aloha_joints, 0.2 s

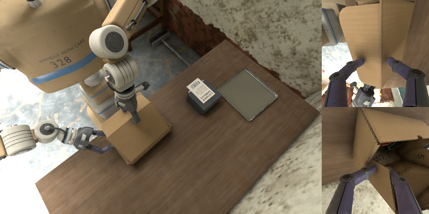R joints 74 47 -81 125 -40 -33 41, 451 -101 923, 57 57 -60, -38 82 42, 0, tips 0 -6 145, 0 8 147. L joints 126 0 -110 80 -61 35 -1, 425 13 1010, 6 -20 -98, 100 3 5, 46, tips 0 32 146, 0 -31 147. Torso joints 450. Base. Camera 661 -1 1585, -30 21 -93, 63 77 -3
[2.196, -0.007, -1.928, 1.391, -1.067, 0.607, -0.022, 0.37, 0.000, 0.032, 0.146, 0.000, -0.031, 0.147, 1.299, 0.826, -1.418, 2.181, -0.690, -0.576, 0.724, 0.00, 0.000, -0.006, 0.145, 0.000, 0.008, 0.147, 0.450, 0.000, 0.000, 0.000]

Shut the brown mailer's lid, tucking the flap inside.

[2.185, -0.002, -1.923, 1.417, -1.059, 0.567, -0.006, 0.37, 0.000, 0.032, 0.146, 0.000, -0.032, 0.147, 1.295, 0.828, -1.418, 2.174, -0.684, -0.562, 0.715, 0.00, 0.000, 0.003, 0.141, 0.000, -0.023, 0.127, 0.450, 0.000, 0.000, 0.000]
